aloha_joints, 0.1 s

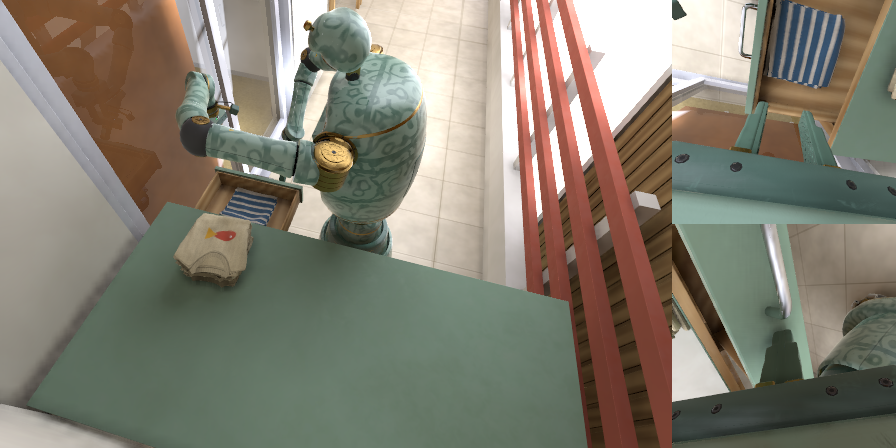R joints 78 34 -128 106 103 2 38, 336 -18 727, -1 79 -61, 1 -61 -79, 0. L joints 112 15 -107 83 -104 100 34, 507 64 961, -10 6 -99, -1 100 6, 36. Torso joints 287. Base. Camera -74 850 1811, 11 -56 -82, -96 -27 5
[1.946, 0.266, -1.869, 1.454, -1.806, 1.752, 0.589, 0.33, 1.359, 0.591, -2.236, 1.845, 1.800, 0.037, 0.658, 0.00, 0.287, 0.000, 0.000, 0.000]

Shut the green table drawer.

[1.945, 0.267, -1.869, 1.455, -1.807, 1.751, 0.590, 0.33, 1.455, 0.424, -2.377, 1.821, 1.887, 0.202, 0.631, 0.00, 0.287, 0.000, 0.000, 0.000]
